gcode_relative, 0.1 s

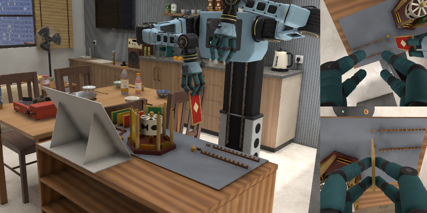R 377 42 257, -1 18 -98, 2 98 18, 0, tips 19 -8 130, 19 7 131, -19 7 130, -19 -8 130. L 409 187 423, 16 -6 -98, -35 -94 0, 24, tips 19 20 131, 19 -20 131, -19 -20 131, -19 20 131. Base. Camera 1582 962 590, -71 -66 -25, -68 73 2

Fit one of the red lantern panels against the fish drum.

T1 G91 G1 X19.1 Y-0.4 Z-10.9 A-1.6 B0.0 C0.8 S0.0
T2 G91 G1 X0.0 Y0.0 Z0.0 A0.0 B0.0 C0.0 S23.6
